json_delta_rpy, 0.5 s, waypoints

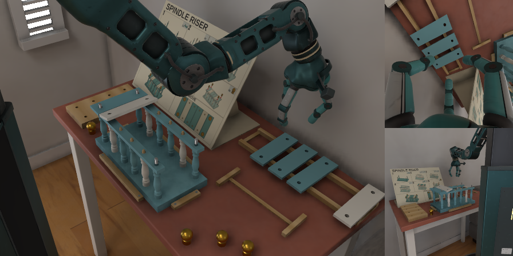R 539 228 180, -8 2 -100, -95 29 8, 65, tips 0 -41 152, 35 20 153, -35 20 153. Base. Camera 266 -565 763, 3 78 -62, 100 -2 1

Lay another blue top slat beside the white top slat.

{"arm": {"position": {"x": -7.8, "y": 43.5, "z": -97.6}, "rotation": {"roll": -0.6, "pitch": -4.3, "yaw": 25.8}, "thumb": {"thumb_x": 0.0, "thumb_y": 0.3, "thumb_z": 0.6}, "index": {"index_x": 0.2, "index_y": -0.1, "index_z": -0.1}, "middle": {"middle_x": 0.1, "middle_y": -0.5, "middle_z": 0.0}}}
